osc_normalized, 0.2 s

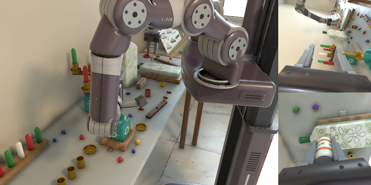R 302 -571 135, 0 -1 -100, -98 21 0, 35. L 354 166 292, -1 -100 0, 0 0 -100, 55. Base. Camera 211 874 659, 10 -87 -49, -99 -12 2

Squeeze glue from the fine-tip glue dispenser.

[0.026, -0.061, -0.059, 0.000, 0.000, 0.000, 0.42, 0.001, -0.003, 0.000, 0.000, 0.000, 0.000, -0.17, 0.000, 0.000, 0.000]
